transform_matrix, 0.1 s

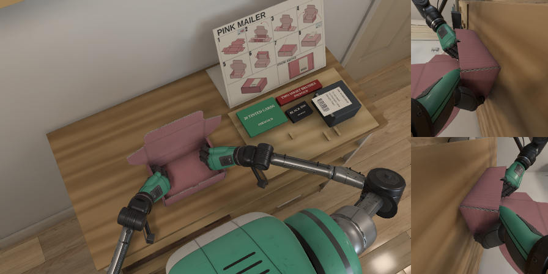R 491 -177 824, 73 -3 -68, 3 100 -2, 6, tips 13 35 124, 21 56 124, 4 56 125, -12 56 121, -27 56 109. L 495 31 825, 74 0 -68, -1 100 -1, 5, tips 13 -37 124, 21 -56 124, 5 -57 124, -12 -57 122, -27 -58 109. Base. Camera 38 93 2004, 39 -21 -90, -46 -89 1
right matrix: -0.680 0.025 0.733 0.491 0.003 0.999 -0.032 -0.177 -0.733 -0.020 -0.680 0.824; gripper: 0.006; thumb: 0.013 0.035 0.124; index: 0.021 0.056 0.124; middle: 0.004 0.056 0.125; ring: -0.012 0.056 0.121; little: -0.027 0.056 0.109
left matrix: -0.677 -0.010 0.736 0.495 -0.017 1.000 -0.003 0.031 -0.735 -0.014 -0.678 0.825; gripper: 0.005; thumb: 0.013 -0.037 0.124; index: 0.021 -0.056 0.124; middle: 0.005 -0.057 0.124; ring: -0.012 -0.057 0.122; little: -0.027 -0.058 0.109
base: 0.000 0.000 0.000

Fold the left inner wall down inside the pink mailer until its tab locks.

right matrix: -0.670 0.013 0.742 0.487 0.005 1.000 -0.014 -0.204 -0.743 -0.006 -0.670 0.820; gripper: 0.000; thumb: 0.014 0.043 0.122; index: 0.021 0.055 0.123; middle: 0.004 0.055 0.124; ring: -0.012 0.055 0.121
left matrix: -0.668 -0.005 0.744 0.493 -0.001 1.000 0.005 0.002 -0.744 0.002 -0.668 0.822; gripper: 0.000; thumb: 0.015 -0.045 0.121; index: 0.021 -0.054 0.123; middle: 0.005 -0.054 0.123; ring: -0.012 -0.056 0.122; little: -0.027 -0.057 0.109
